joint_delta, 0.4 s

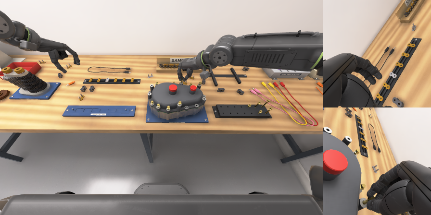R joints 115 43 -120 104 96 -30 6, 556 -93 1000, 14 5 -99, 59 80 12, 1, tips 12 32 105, 20 46 106, 5 45 106, -9 36 47, -18 35 43. L joints 111 73 -97 95 98 -65 0, 543 362 1071, 0 -1 -100, -92 39 0, 46, tips 13 -10 104, 20 -69 105, 5 -68 105, -8 -34 55, -18 -33 50. Torso joints 687. Base. Head 0 53. Camera 128 1 1349, 60 0 -80, 0 -100 0

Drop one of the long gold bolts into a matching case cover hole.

R504502502502502496501513t501493500i500507500m500509500r500498502l500499503 L500500500500500500500501t500500500i500500500m500500500r500500500l500500500
